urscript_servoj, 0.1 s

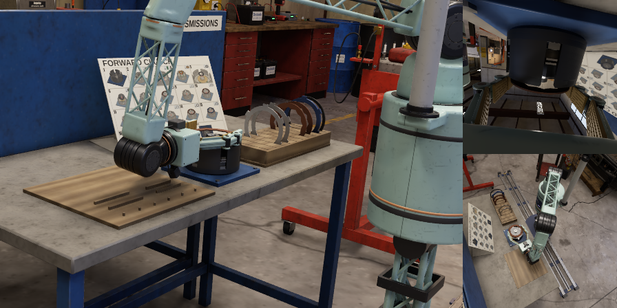R joints -51 75 97 -44 96 -5, 529 248 107, 9 -100 1, 100 9 0, 137. Torso joints 241. Camera -522 1673 535, 55 -79 -27, -81 -59 8
servoj([-0.8950, 1.3093, 1.6939, -0.7731, 1.6819, -0.0952])
rq_move(57)
set_torso([0.241])

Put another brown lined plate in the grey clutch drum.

servoj([-0.8929, 1.3045, 1.6973, -0.7725, 1.6730, -0.0971])
rq_move(70)
